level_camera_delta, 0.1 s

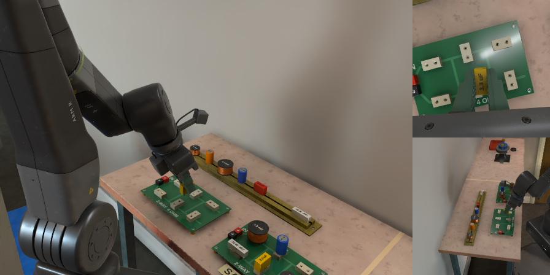R -24 492 688, 32 93 21, 55 0 -84, 13. Camera 563, 2 47 88, 100 -4 0

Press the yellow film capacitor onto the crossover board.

R483503499500487500487
